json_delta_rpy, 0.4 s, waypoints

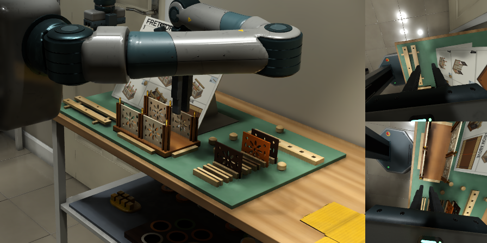R 446 -183 157, 0 1 -100, 100 0 0, 20. L 518 264 166, 0 0 -100, 100 -1 0, 38. Camera -596 -1293 747, 64 67 -38, 74 -67 5

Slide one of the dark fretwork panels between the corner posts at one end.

{"right": {"position": {"x": 41.4, "y": -148.3, "z": -45.1}, "rotation": {"roll": -0.5, "pitch": 0.2, "yaw": -0.5}}, "left": {"position": {"x": 0.2, "y": -0.5, "z": 0.4}}}
